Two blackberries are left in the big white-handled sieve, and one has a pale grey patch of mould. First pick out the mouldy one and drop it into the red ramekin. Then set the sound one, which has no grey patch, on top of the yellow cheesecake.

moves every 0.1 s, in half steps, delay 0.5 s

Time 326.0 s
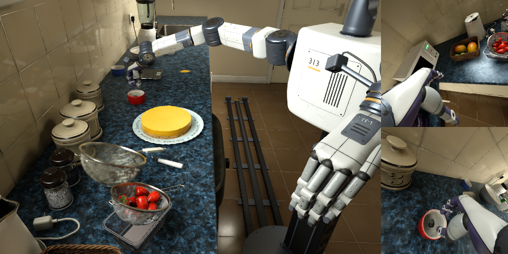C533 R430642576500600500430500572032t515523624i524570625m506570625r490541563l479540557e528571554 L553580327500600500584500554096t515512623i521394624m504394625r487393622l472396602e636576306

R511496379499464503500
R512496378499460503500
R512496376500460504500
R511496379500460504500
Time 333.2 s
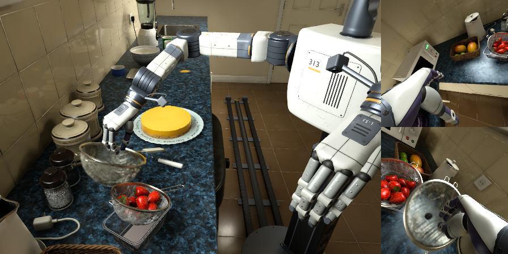C533 R446627417487599490430484430010t515533624i524559625m507557625r490540563l479540557e500574517 L553580327500600500584500554096t515512623i521394624m504394625r487393622l472396602e636576306

R489540466499488496500i500518500m500519500
R486550452498482494500
R484552451497480492500
R486544456498484494500i500501500
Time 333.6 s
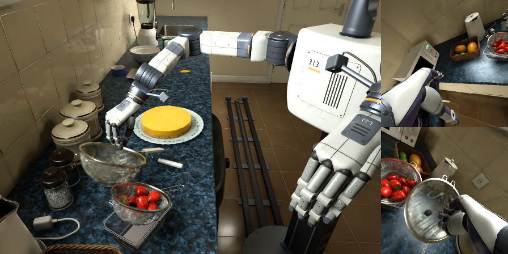C533 R447626421488599490429485431000t515538624i524553626m507551626r490540566l479539559e501573520 L553580326500600500584500554096t515512623i521394624m504394625r487393622l472396602e636576306

R491532469499490496500
R496514484
hold
R500500500
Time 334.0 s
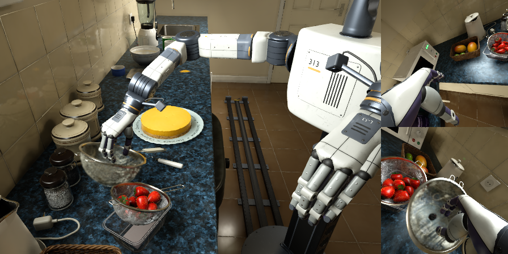C533 R445633414492599488435486425034t515522624i524571626m507572626r490540566l479539559e499575514 L553580327500600500584500554096t515512623i521394624m504394625r487393622l472396602e636576306

hold
hold
R500508500
R500518500
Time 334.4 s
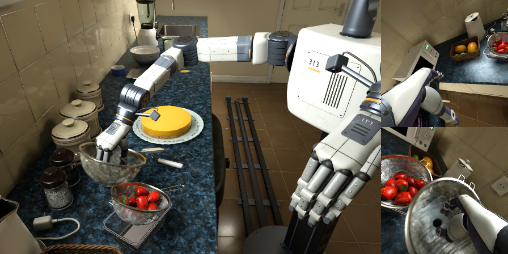C533 R444639408496599487440487421036t515521624i524572626m507572626r490540566l479539559e497578506 L553580327500600500584500554096t515512623i521394624m504394625r487393622l472396602e636576306

R499526498
R499526498
R499522498
R499518498
R499510498
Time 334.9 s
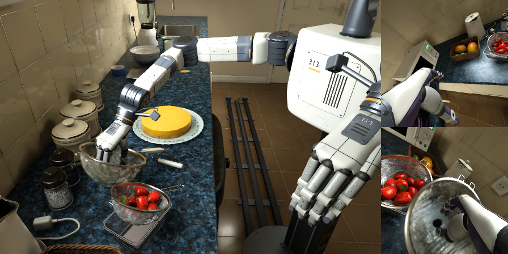C533 R444639408495599487440487421036t515521624i524572626m507572626r490540566l479539559e497579506 L553580327500600500584500554096t515512623i521394624m504394625r487393622l472396602e636576306

hold
hold
hold
Rt500505500i500494500m500494500
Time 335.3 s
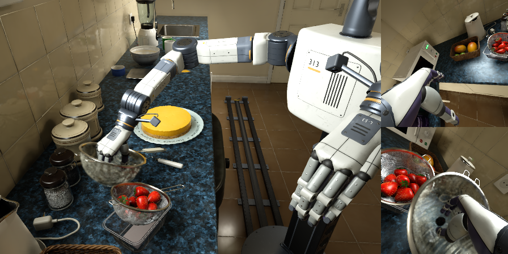C533 R444644408495599487440487421036t515521624i524572626m507572626r490540566l479539559e497581505 L553580327500600500584500554096t515512623i521394624m504394625r487393622l472396602e636576306

R499504498
Ri500493500m500494500
Rt500504500i500493499m500494499
R500502500i500493499m500494499
Rt500499500i500494500m500499500
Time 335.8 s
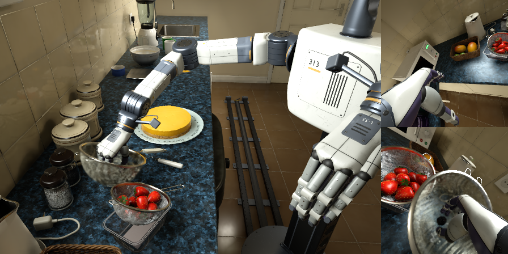C533 R444645408495599487440487421035t515522624i524572626m507572626r490540566l479539559e497581505 L553580327500600500584500554096t515512623i521394624m504394625r487393622l472396602e636576306

Ri500496500
Rt500502500i499500500m499498499
Rt500504500m499497499r500500499l500500499
Rr500500498l500500498
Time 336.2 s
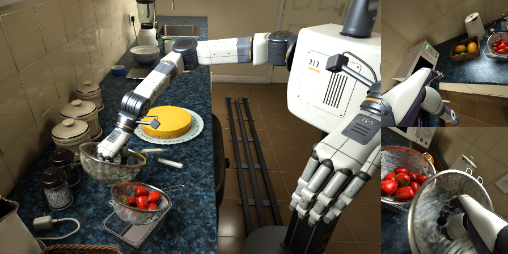C533 R444645408496599487440487421023t515527624i524564626m507565626r490540566l479539559e497581505 L553580327500600500584500554096t515512623i521394624m504394625r487393622l472396602e636576306

Rt500504499i500499499m500497499r500500497
Ri500498499l501500498
R500504500
hold
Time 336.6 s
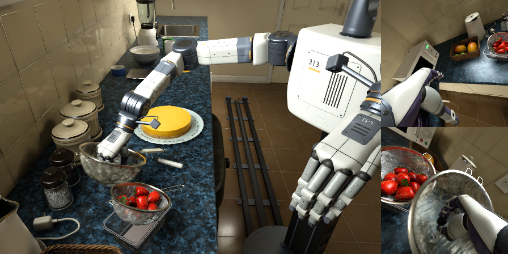C533 R444645407495599487440487421020t515527624i524560626m506564626r490540566l479539559e497581505 L553580327500600500584500554096t515512623i521394624m504394625r487393622l472396602e636576306

hold
hold
hold
hold
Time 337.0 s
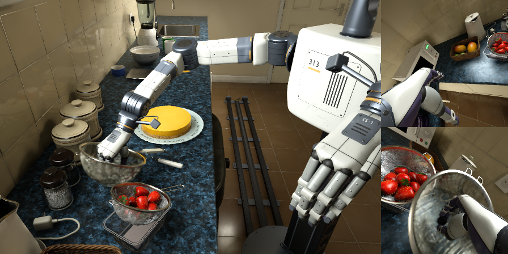C533 R444645408495599487440487421020t515528624i524560625m506564625r490540563l479539557e497581505 L553580327500600500584500554096t515512623i521394624m504394625r487393622l472396602e636576306

R501484502
R502462506
R502432512500502500500
R507418525500504500500
R516416549502508499500
R524432576501514497500
R530464600503518497500
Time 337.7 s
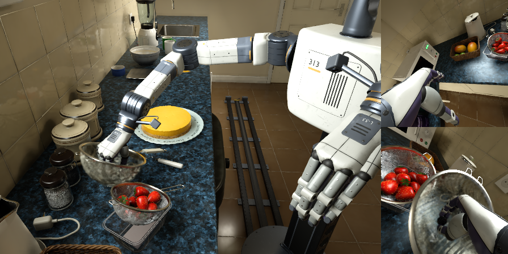C533 R444645408496599488440487421019t515528624i524560625m506564625r490540563l479539557e497581505 L553580327500600500584500554096t515512623i521394624m504394625r487393622l472396602e636576306

R533492613503520497500
R535510617505520496500
R535516617505522496500
R533516613505522496500
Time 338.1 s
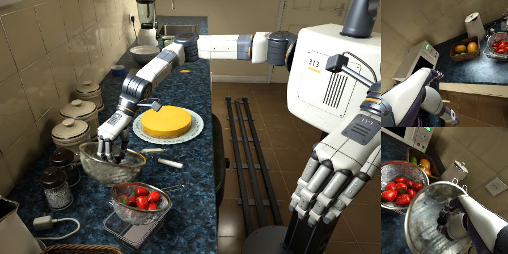C533 R445630413495599488437487423019t515528624i524560625m506564625r490540563l479539557e498575512 L553580327500600500584500554096t515512623i521394624m504394625r487393622l472396602e636576306

R534516615504524494500
R534516615504524494500
R535516617504524494500
R534516615505524496500
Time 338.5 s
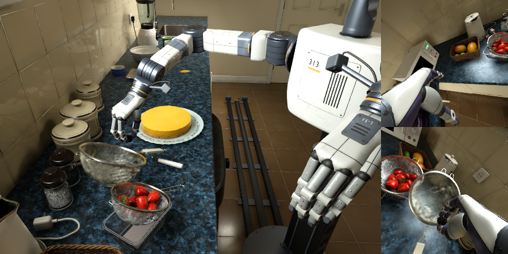C533 R452626434495599490428490432019t515528624i524560625m506564625r490540563l479539557e507573530 L553580327500600500584500554096t515512623i521394624m504394625r487393622l472396602e636576306

R534516615505524496500
R533516613505522496500
R534516615503522497500e588490553
R533516613503520497500e590494548
